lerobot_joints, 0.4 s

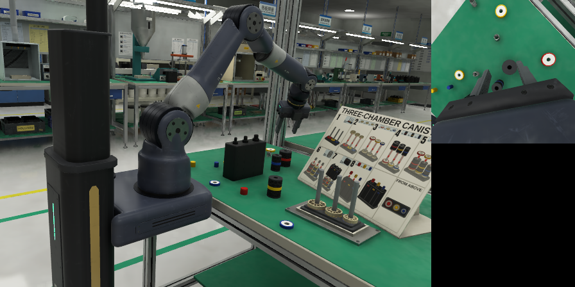R joints 3 44 67 27 60 103, 640 53 146, 20 38 -90, 88 -48 0, 59. Torso joints 464. Base. Camera -428 -757 413, 64 73 -25, 76 -64 7
{"j1.pos": 3.4, "j2.pos": 44.5, "j3.pos": 67.2, "j4.pos": 26.8, "j5.pos": 59.9, "j6.pos": 103.1, "grip.pos": 54, "t1.pos": 464.1, "forward.pos": 0.0, "left.pos": 0.0, "turn_left.pos": 0.0}

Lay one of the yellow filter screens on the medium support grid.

{"j1.pos": -5.4, "j2.pos": 53.4, "j3.pos": 57.6, "j4.pos": 23.1, "j5.pos": 52.2, "j6.pos": 123.4, "grip.pos": 54, "t1.pos": 464.1, "forward.pos": 0.1, "left.pos": -0.1, "turn_left.pos": 0.0}
